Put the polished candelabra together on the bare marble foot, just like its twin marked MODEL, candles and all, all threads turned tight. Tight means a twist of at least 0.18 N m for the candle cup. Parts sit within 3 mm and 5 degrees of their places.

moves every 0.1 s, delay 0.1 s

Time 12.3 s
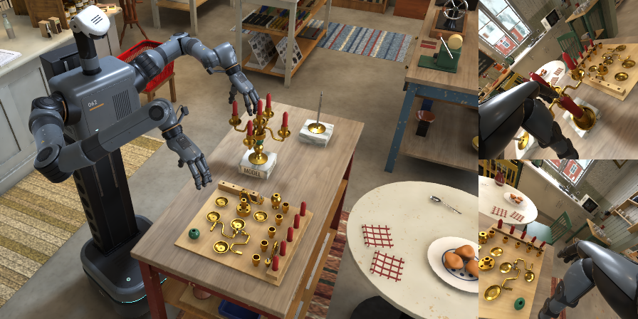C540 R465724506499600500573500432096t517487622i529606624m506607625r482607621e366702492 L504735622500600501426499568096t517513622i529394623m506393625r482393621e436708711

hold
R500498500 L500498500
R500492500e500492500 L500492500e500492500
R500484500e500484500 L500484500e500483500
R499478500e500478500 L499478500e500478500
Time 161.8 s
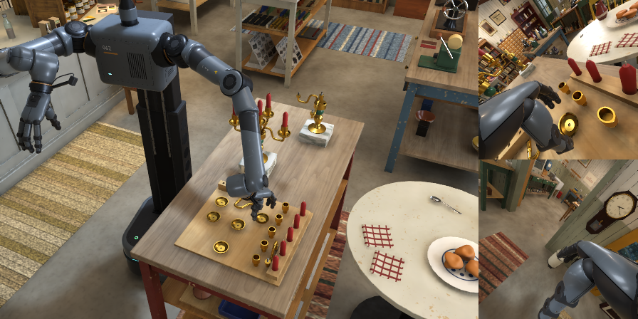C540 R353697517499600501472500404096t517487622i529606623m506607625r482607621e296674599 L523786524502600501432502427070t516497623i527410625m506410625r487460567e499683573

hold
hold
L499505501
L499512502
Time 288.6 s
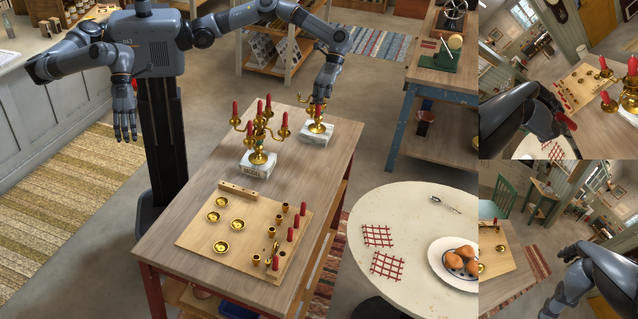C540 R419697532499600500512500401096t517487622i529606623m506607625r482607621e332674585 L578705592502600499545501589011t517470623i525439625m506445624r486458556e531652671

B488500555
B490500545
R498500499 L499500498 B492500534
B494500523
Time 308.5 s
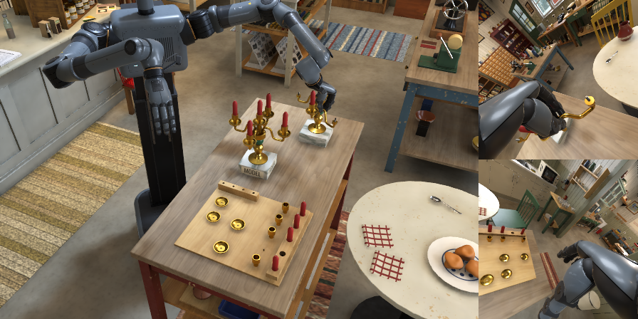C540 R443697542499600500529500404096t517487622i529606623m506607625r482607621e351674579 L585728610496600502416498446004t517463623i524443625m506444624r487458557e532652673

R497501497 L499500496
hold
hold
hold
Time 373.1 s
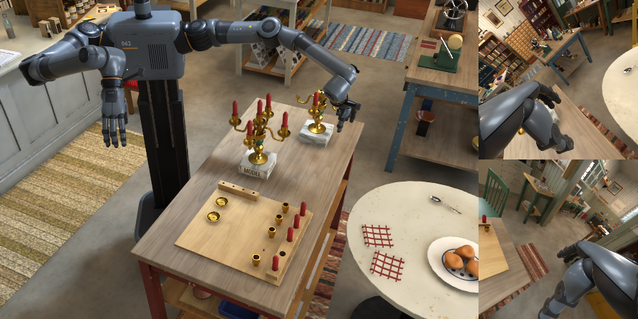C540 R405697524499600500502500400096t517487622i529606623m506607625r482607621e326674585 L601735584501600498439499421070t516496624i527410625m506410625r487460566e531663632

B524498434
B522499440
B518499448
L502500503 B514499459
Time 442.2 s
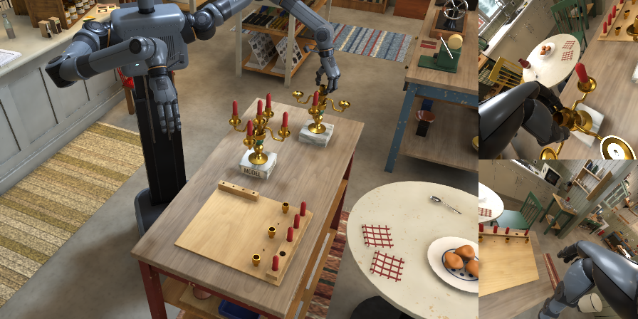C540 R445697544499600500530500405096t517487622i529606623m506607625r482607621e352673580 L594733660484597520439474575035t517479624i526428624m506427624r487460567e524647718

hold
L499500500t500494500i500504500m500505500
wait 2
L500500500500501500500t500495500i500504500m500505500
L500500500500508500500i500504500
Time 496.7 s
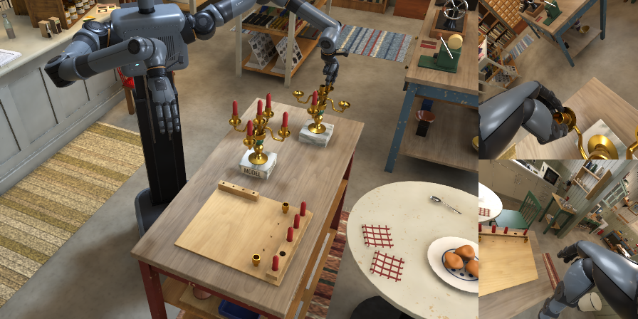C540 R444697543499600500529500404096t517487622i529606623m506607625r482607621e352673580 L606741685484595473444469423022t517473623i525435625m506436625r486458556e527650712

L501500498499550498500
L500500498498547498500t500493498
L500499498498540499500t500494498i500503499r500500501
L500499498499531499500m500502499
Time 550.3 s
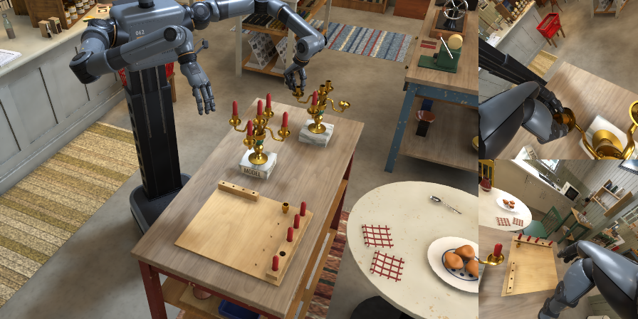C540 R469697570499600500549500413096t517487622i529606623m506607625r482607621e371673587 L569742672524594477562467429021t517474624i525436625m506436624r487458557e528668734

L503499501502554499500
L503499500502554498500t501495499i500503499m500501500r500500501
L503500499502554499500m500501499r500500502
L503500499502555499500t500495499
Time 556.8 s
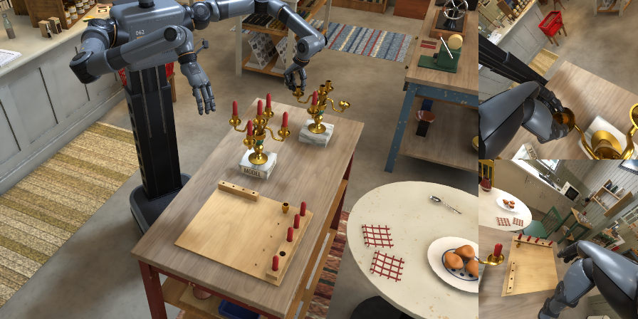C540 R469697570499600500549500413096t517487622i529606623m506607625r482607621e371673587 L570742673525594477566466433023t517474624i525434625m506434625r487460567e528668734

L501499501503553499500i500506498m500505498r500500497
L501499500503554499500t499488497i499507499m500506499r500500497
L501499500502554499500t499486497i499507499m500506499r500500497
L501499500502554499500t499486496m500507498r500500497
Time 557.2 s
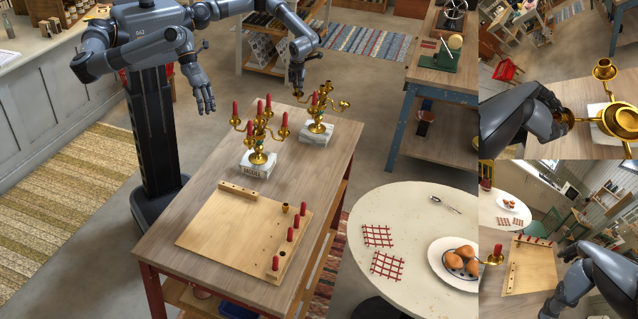C540 R469697570499600500549501413096t517487622i529606623m506607625r482607621e371673587 L570742672505595469497469405020t518472623i525436624m506434624r487460563e527665736

L501499499502554499500t499487496m500506498r500500497
L500499498502554499500t499489497i500505498m500504498
L500499498502554499500t499492498m500504499r500499497
L499499498502554499500t499493499i500504499m500504499
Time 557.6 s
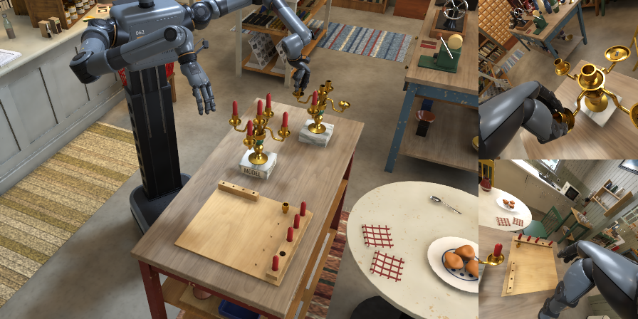C540 R469697570499600500549500413096t517487622i529606623m506607625r482607621e371673587 L570742672485596478428474436020t517472623i525436625m506434624r487460559e524659742

L499499498502553499500t499493498
L499499498501552500500r500499499
L499500498501549500500t498493498
L499500498501545499500t498493498r500499499
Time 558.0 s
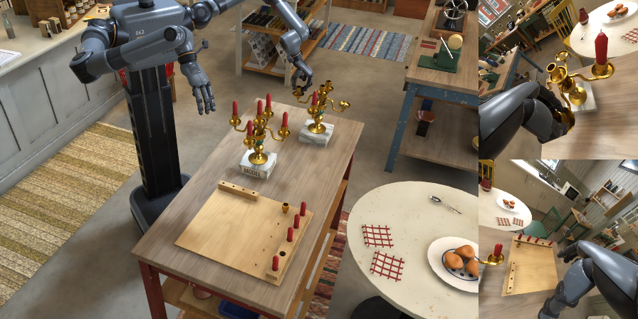C540 R469697570499600500549500413096t517487622i529606623m506607625r482607621e371673587 L570741672477597499403477507021t518472623i525435625m506434624r487458557e519653746

L498500498501539500500
L499499499500531500500
L499500500500517500500
L501500501500505500500
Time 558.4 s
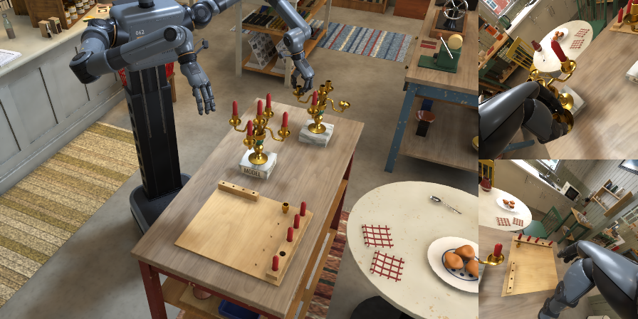C540 R469697570499600500549500413096t517487622i529606623m506607625r482607621e371673587 L570741671483598514423478559019t518471623i525439624m506433625r486457556e518651748

L501501501
Lt497494499m500505498
Lt498496499m500504499
Lt499499500m500501500
Lt500501500i500499500m500499500
Lt500501500i500498500m500498500
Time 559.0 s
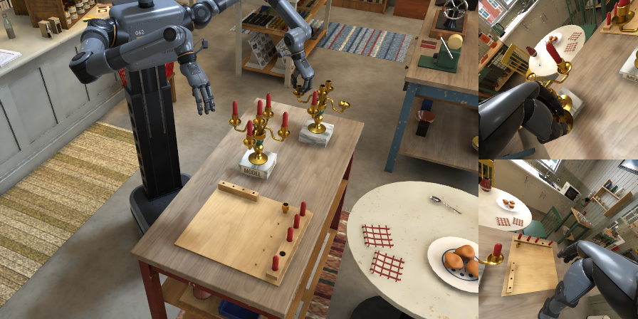C540 R469697570499600500549500413096t517487622i529606623m506607625r482607621e371673587 L570741671484598515425478563019t518472623i525440624m506433625r486457556e518651748

L500500501499499500500t500502500i500497500m500498500
L500500501497494498500t500502500i500497500m500497500
L499500501496488495500t499505500i501493500m500496500r500501502
L498500501496479494500t499505500i501491501m500497500r500501505e496497504
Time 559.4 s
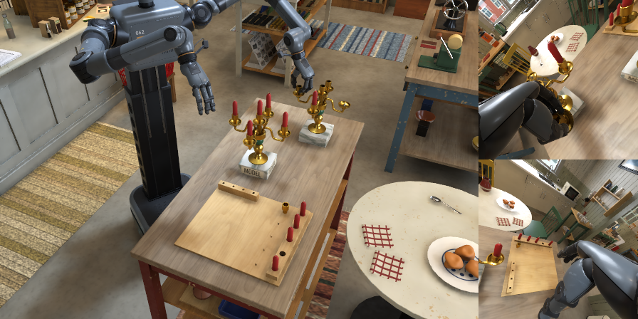C540 R469697570499600500549500413096t517487622i529606623m506607625r482607621e371673587 L570741672485598513423480560024t518474623i525437624m506431625r486457556e518650748

L498500501496471494500i501492501r500502508
L499499500496465494500t499501500r500502506
L500500501497459493500i500499500r500501505
L500500500499456493500r500500503
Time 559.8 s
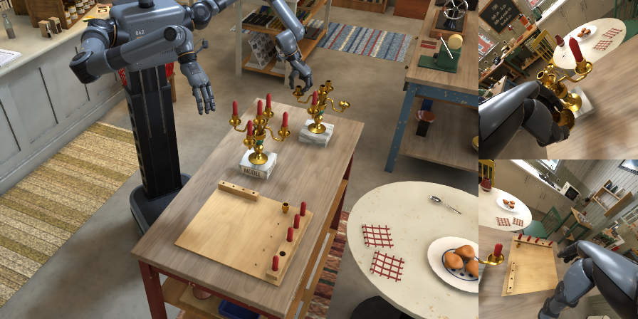C540 R469697570499600500549500413096t517487622i529606623m506607625r482607621e371673587 L569742672490599500404490525034t517479623i526428625m506428625r487460563e517650749

L500499500500456493500
L499500499501458493500
L499500499502463494500r500500501
L498500499502477496500
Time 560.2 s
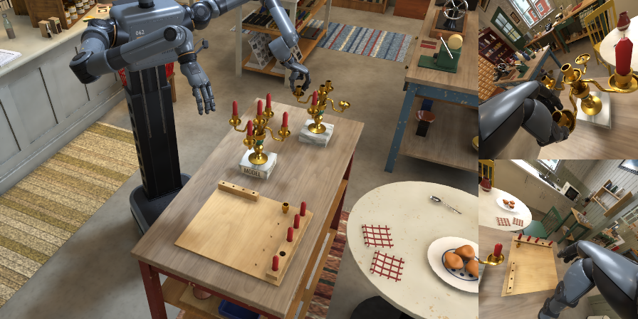C540 R469697570499600500549500413096t517487622i529606623m506607625r482607621e371673587 L570742672501600495408499462034t517478623i526428625m506428625r487460566e523657743

hold
hold
hold
hold
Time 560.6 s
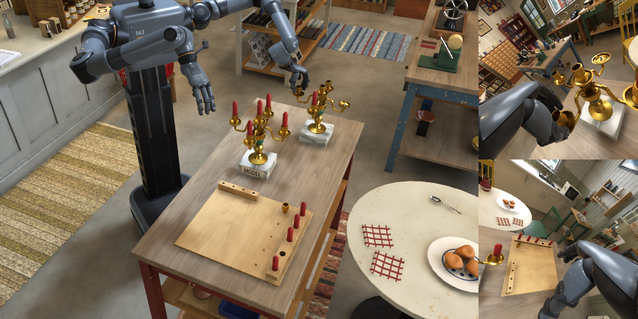C540 R469697570499600500549500413096t517487622i529606623m506607625r482607621e371673587 L569742672505600497417502444034t517478623i526428625m506428625r487460567e525662739

Lt500498500i500503500m500503500
Lt500496500i500505500m500506500
Lt500496500i500505500
L500500500500504500500t500496500i500505500m500506500
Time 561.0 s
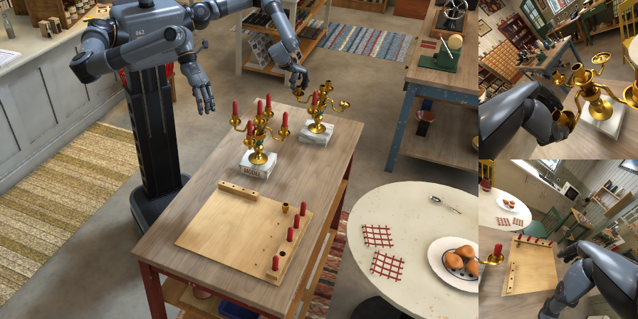C540 R469697570499600500549500413096t517487622i529606623m506607625r482607621e371673587 L569742672505600497417502444030t517477623i526431625m506430625r487460567e525662739

L500500500500518500500t500497500i500504500
L499500500501532500500t500497500m500500499
L499499501502542499500t500501500i500501500m500501499
L499499501502548499500t501494499i500504499m500504499r500500499
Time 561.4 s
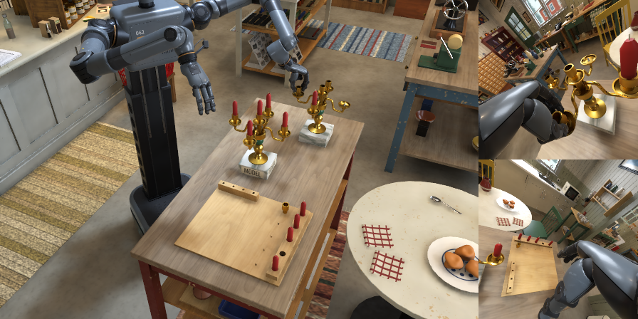C540 R469697570499600500549500413096t517487622i529606623m506607625r482607621e371673587 L569742671504600497406503467022t517473623i525435625m506435625r487460567e523657743

L498500501502549500500t501487497i499507498m500508498r500500497
L498500501501546500500t501484496i499508498m500508498
L499500501501537500500t500487496r500500497
L500499500500526500500t498490497i499508498m500505498r500500497
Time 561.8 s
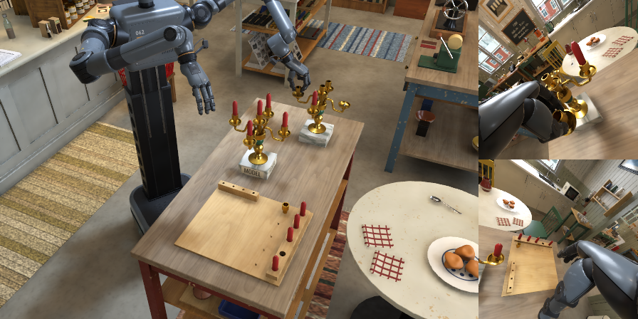C540 R469697570499600500549500413096t517487622i529606623m506607625r482607621e371673587 L569742672504600498407505537019t519471623i525435625m506437624r487460564e514646750

L500499500500514500500t496492498i500507498m500504498r500500497
Lt495493498i500506498m500503499r500500497
Lt497495498m500501499r500500497
Lt499494498
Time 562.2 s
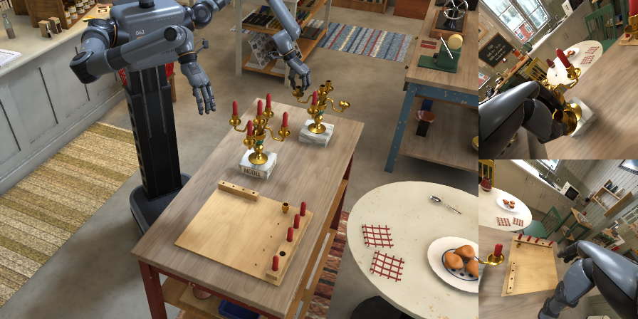C540 R469697570499600500549500413096t517487622i529606623m506607625r482607621e371673587 L570741672505600498419505558019t517472623i525434625m506438624r487460561e513644751

Lt500496499i500505499
Lt500498500i500502500m500501500r500500501
L499499500499499500500t501500500i500499500m500500501
L499500500499493500500t500501500i500498500m500499500
L499500500500484500500t500502500i500498500m500498500
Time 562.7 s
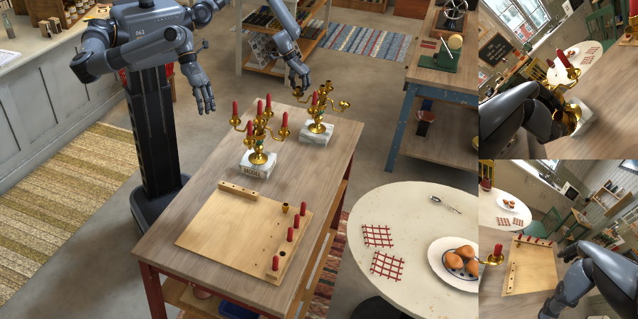C540 R469697570499600500549500413096t517487622i529606623m506607625r482607621e371673587 L570741672505600497418506557021t516473623i525434625m506437624r487460560e513644751

L499500499500475501500t500502500i500497500m500498500
L500500499499467500500t500505500i500495500m500493500r500500501
L501499499499462500500m500492500r500500504
L501499500499461500500i500498500m500494500r500500505
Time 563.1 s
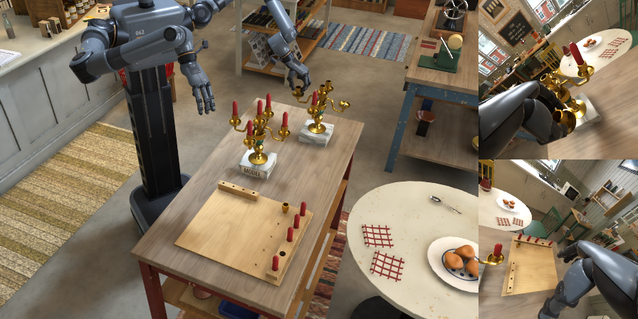C540 R469697570499600500549500413096t517487622i529606623m506607625r482607621e371673587 L569742672504600497403504526027t517475623i526430625m506433625r487460560e515647749

L501499500499463500500m500498500r500500505
L501499500499469499500
L500499500500481499500
L500500500r500500501
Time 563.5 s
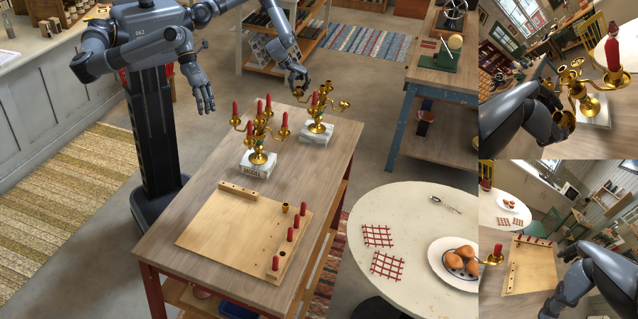C540 R469697570499600500549500413096t517487622i529606623m506607625r482607621e371673587 L569742671504600496404503473034t516478623i526428625m506428625r487460566e522656744

hold
L500500501500500500500
hold
L500500500t500498500i500505499m500503500
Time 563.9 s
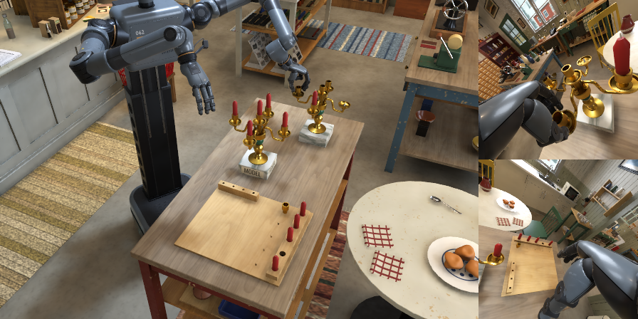C540 R469697570499600500549500413096t517487622i529606623m506607625r482607621e371673587 L569742671505600497406503467034t516478623i526428625m506428625r487460567e523657743

Lt500496500i499507499m500505500
Lm500505500
Lt500497500i500504500m500505500
L500499500500503500500t500497500m500505500
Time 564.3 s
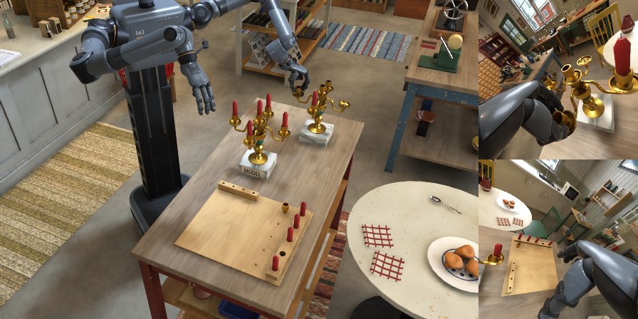C540 R469697570499600500549500413096t517487622i529606623m506607625r482607621e371673587 L569742671505600497406503467026t517475623i525434624m506432625r487460567e523657743

L500499500501514500500
L499500501501525500500t500500501i500501500m500502500
L499500501501533500500t501492498i500504499m500504498r500500499
L499500501501537500500t502482495i499508497m500507496r500500497e483479514
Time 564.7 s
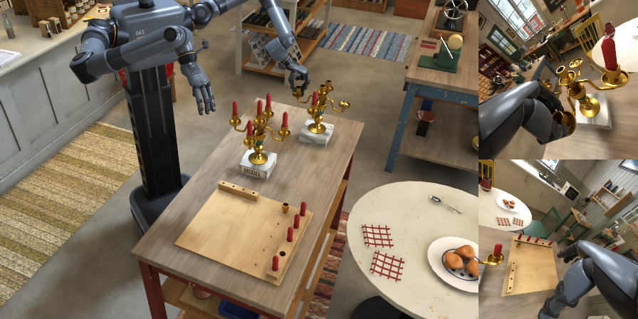C540 R469697570499600500549500413096t517487622i529606623m506607625r482607621e371673587 L569742671505600497401504487022t517474623i525435625m506436625r487460567e520653746

L499499500501538500500t502480494i499510497m500508497
L499499500501536500500t501484495m500506497r500500497
L499499500501529500500t499486496i499511497m500507498r500500497
L499499499500521499500t496487496m500506498r500500497
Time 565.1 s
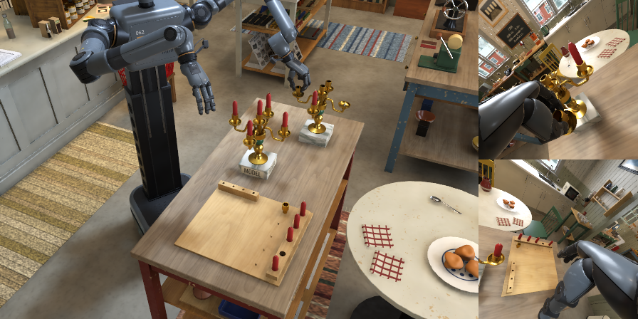C540 R469697570499600500549500413096t517487622i529606623m506607625r482607621e371673587 L569742672504600498409505541018t520471623i525435625m506438624r487460564e514646750

L499499499499512499500t495488497r500500497
Lt495488497m500504499r500500497
Lt494489497i499510498
L499500499500501501500t494490497i499509498m500503499r500499497
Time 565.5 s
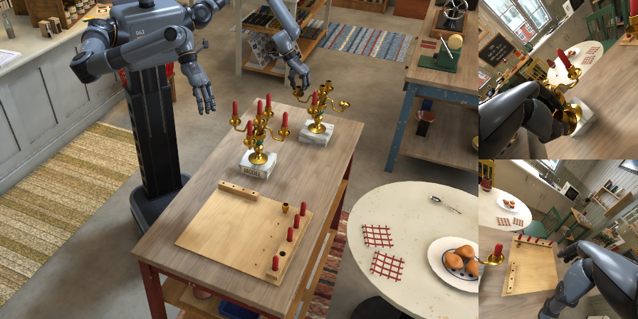C540 R469697570499600500549500413096t517487622i529606623m506607625r482607621e371673587 L570741672505600497418506558018t520471623i525435625m506439624r487460560e513645751

Lt494491497i500507498
Lt494492498i500506498m500502499
Lt497493498m500501499r500499499
Lt500495499i500505499
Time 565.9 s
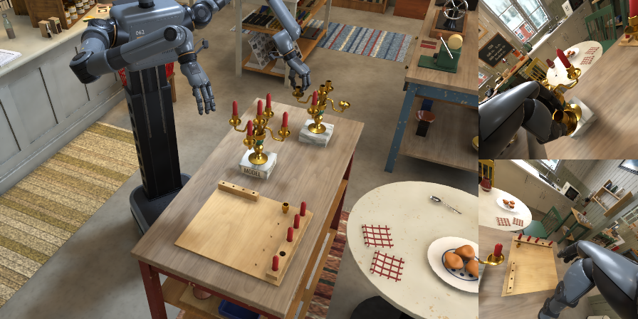C540 R469697570499600500549500413096t517487622i529606623m506607625r482607621e371673587 L570741672505600497419506558018t515472623i525435625m506439624r487459557e513645751

L499499499500500500500t501498500i500502500m500501500
L499499499500499500500t501500500i500499500m500500501r500501501
L498500500500493500500t501501500i500499500m500499500
L498500500500484500500t500502500i500498500m500498500
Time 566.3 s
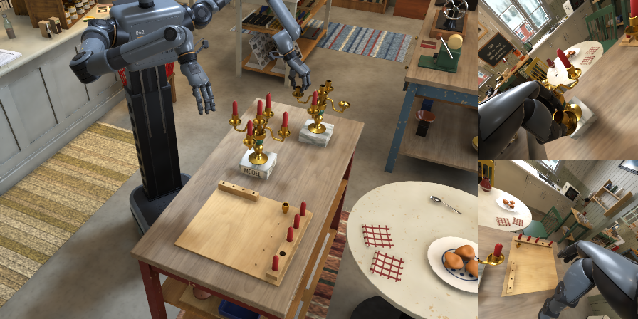C540 R469697570499600500549500413096t517487622i529606623m506607625r482607621e371673587 L570741672504600497418505556020t515473623i525434625m506438624r487459557e513645751

L499500499499472500500t500503500i500498500m500498500
L500500499499463500500t500505500i500496500m500495500
L501499499498457500500t501504500i500496500m500492500r500501504
L502499500498454500500m500491499r500501506
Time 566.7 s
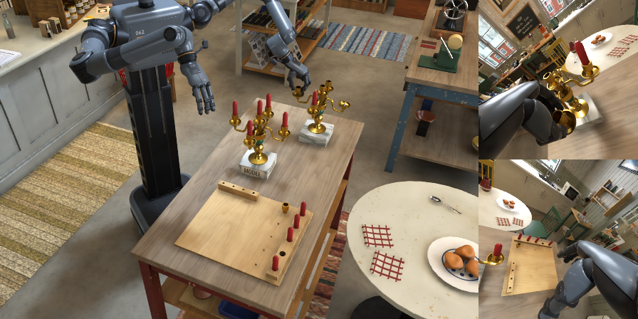C540 R469697570499600500549500413096t517487622i529606623m506607625r482607621e371673587 L569742671504600497401504515028t515476623i526430625m506433624r487459558e516648749

L502499501499455500500t502501500m500496500r500500507
L501500500500460500500r500500505
L500500500500474500500r500500503
L500499500500489500500r500500502
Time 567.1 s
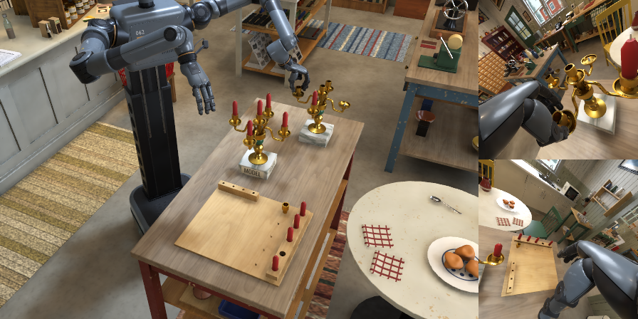C540 R469697570499600500549500413096t517487622i529606623m506607625r482607621e371673587 L569742671504600496411502455033t517478623i526428625m506428624r487460565e523659742

hold
hold
L500500501i500504499m500501500
Lt500496500i499507499m500505500
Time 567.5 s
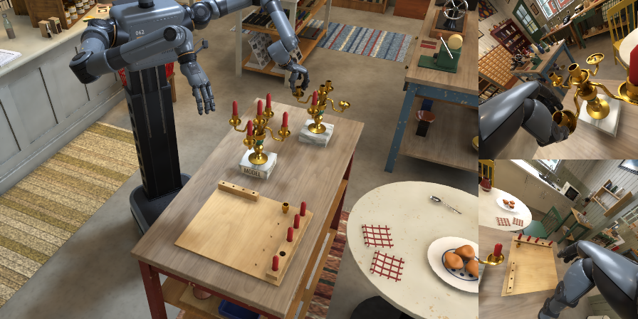C540 R469697570499600500549500413096t517487622i529606623m506607625r482607621e371673587 L569742671504600496413502451033t517478623i526428625m506428624r487460567e525661741

L500500500501501500500
L500500500501504500500i500504500m500505500
L500500500500516499500t500497500i500502500m500505500
L499500501501530499500t500501500i500499500m500501500
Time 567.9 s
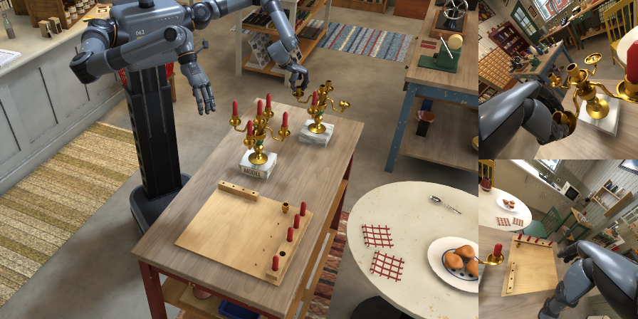C540 R469697570499600500549500413096t517487622i529606623m506607625r482607621e371673587 L569742671504600497410502456024t517475623i525435624m506433624r487460567e524660741

L499499502502540500500t501491498i500504499m500503498r500500499
L499499501502544500500t502482495i499508498m500507497r500500497
L499499501501545500500t502475492i499513496m500511495
L499500500501543500500t501479493m500510496r500500497e483482512
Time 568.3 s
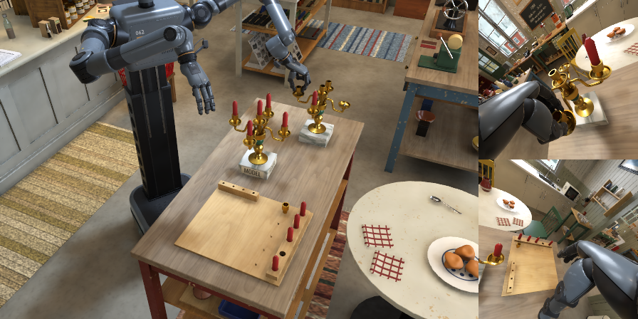C540 R469697570499600500549500413096t517487622i529606623m506607625r482607621e371673587 L569742672504600498401505515019t519471623i525435624m506435623r487460565e518650747

L499500500501535500500t499482494m500511496r500500497
L499499500500525500500t497484495m500510497r500500497
L500499500499514500500t496485495i499511496m500508497r500500497
Lt495486496i499511497m500506498r500500497
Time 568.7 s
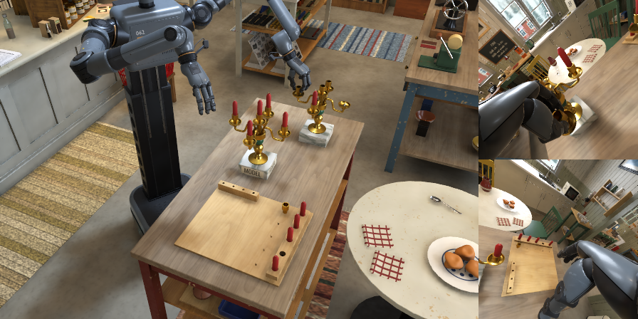C540 R469697570499600500549500413096t517487622i529606623m506607625r482607621e371673587 L570742672505600498418505557017t521470623i525435624m506437623r487460561e513645751

Lt495487496i499510497m500505498
Lt494488497r500499498
Lt495489497i499509498m500504499r500499498
Lt495490497
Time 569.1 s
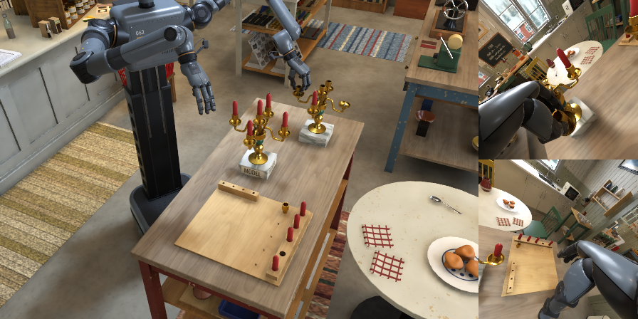C540 R469697570499600500549500413096t517487622i529606623m506607625r482607621e371673587 L570741672505600497419505558018t519471623i525435624m506437624r487459558e513645751

Li500508498m500503499r500499499
Lt495491497i500507498
Lt496493498i500506498m500502499r500499499
L499500500t499497499i500502499m500501499
L500500502500500500500t501500500i500499500m500501500r500501500
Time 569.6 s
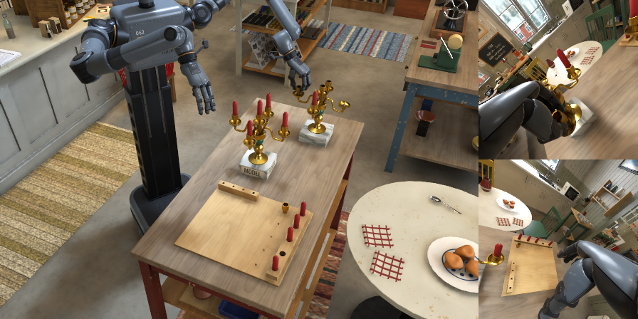C540 R469697570499600500549500413096t517487622i529606623m506607625r482607621e371673587 L570741672504600497419505558019t517472623i525436625m506436624r487458557e513645751

L501500503t502501500i500497501m500501500
L501499502t501502500i500497501m500500499r500501501
Lt500502500i500497500m500499499
L500498500t500504500i500495500m500495500
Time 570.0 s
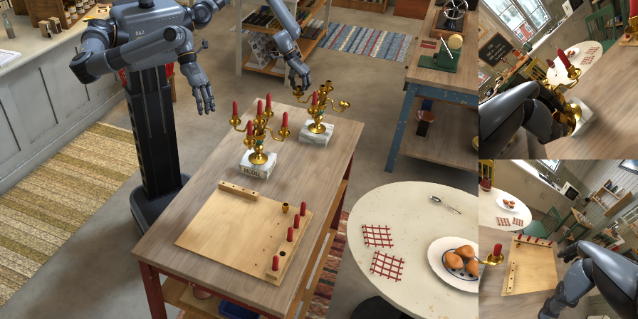C540 R469697570499600500549500413096t517487622i529606623m506607625r482607621e371673587 L570741672504600497419505558023t518474623i525434625m506434625r487459557e512644751

L500492500t499509500i501492499m500491500r500501504
L500486500t499507501i501493500m500492501r500501505
L500478498501498500500t499504500r500500507
L500471495501494500500r500500506
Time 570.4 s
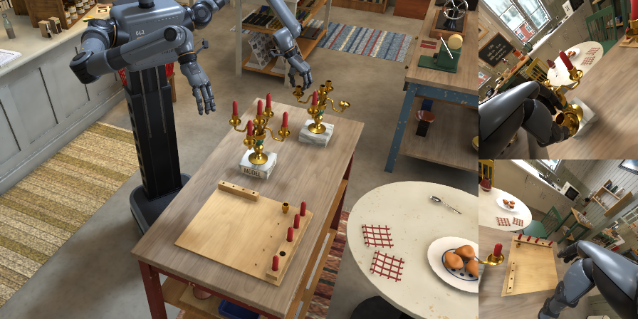C540 R469697570499600500549500413096t517487622i529606623m506607625r482607621e371673587 L570738672505600497419506558037t518481623i526427624m506427624r487460560e511643752

L503470489500487500500
L506473482500481500500
L509476476501476501500r500500501
L510479473501473501500
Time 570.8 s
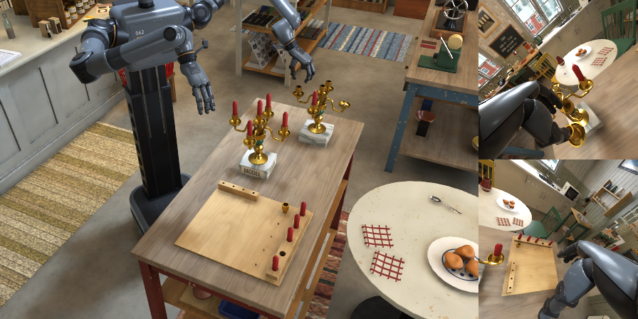C540 R469697570499600500549500413096t517487622i529606623m506607625r482607621e371673587 L571726668504600498409505542039t517481623i526425625m506425625r487460566e511642751

L511481471501472500500
L511482470500472500500
L511484469500472500500e531540458
L510485468501472500500
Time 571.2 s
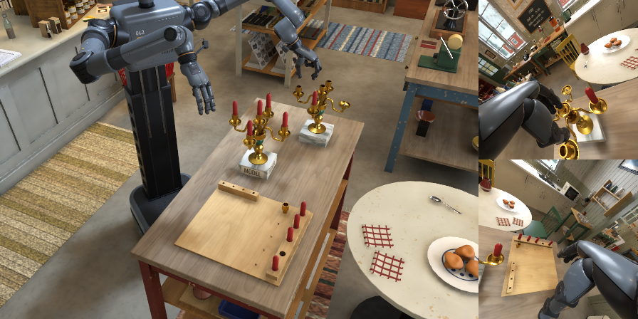C540 R469697570499600500549500413096t517487622i529606623m506607625r482607621e371673587 L575717656502600499400502502039t517481623i526425625m506425625r487460567e523656742

L510488466501473500500
L510492467500474501500
L508498471500479500500
L506505477501485500500
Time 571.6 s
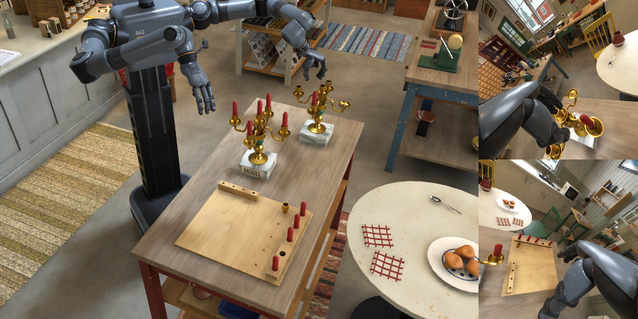C540 R469697570499600500549500413096t517487622i529606623m506607625r482607621e371673587 L579712642500600500408500462039t517481623i526425625m506425625r487460567e531669719

L504509486501491500500
L502510494500496499500
L500507499
hold
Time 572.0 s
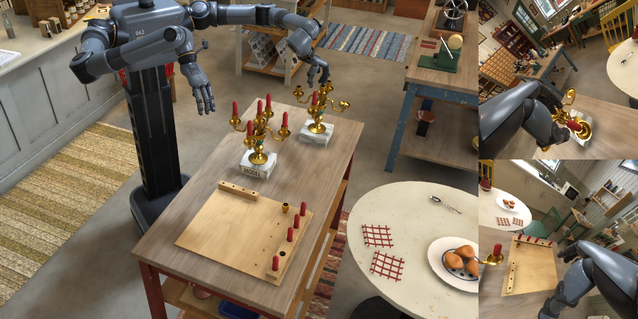C540 R469697570499600500549500413096t517487622i529606623m506607625r482607621e371673587 L581715635499600500415500447039t517481623i526425625m506425625r487460567e531673707

L500500500500500500500
hold
hold
hold
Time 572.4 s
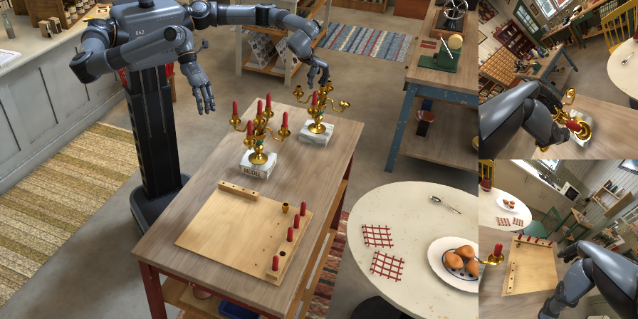C540 R469697570499600500549500413096t517487622i529606623m506607625r482607621e371673587 L581716635500600500415500447039t517481623i526425625m506425625r487460567e531673706

L499507500t500499501i500502500m500502500
L499515501t500498500i500501500
L500523501t500493499i500504499m500504499r500500499
L501529500t500498500i500501500m500501500r500500501
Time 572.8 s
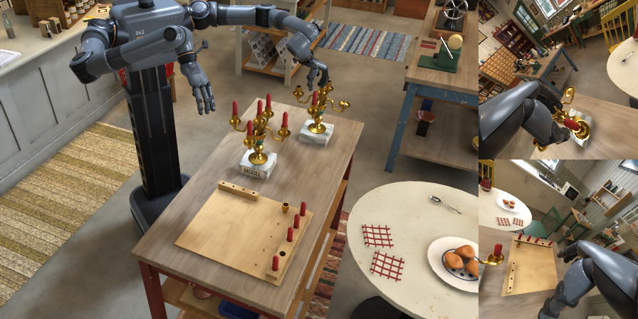C540 R469697570499600500549500413096t517487622i529606623m506607625r482607621e371673587 L581719635500600500415500447037t517480624i526426625m506427625r487460567e531674707

L501532501t500494499i500503499m500503499r500500499
L500531502t500502500i500500501m500499500r500500501
L500527501t500502500
L500523501
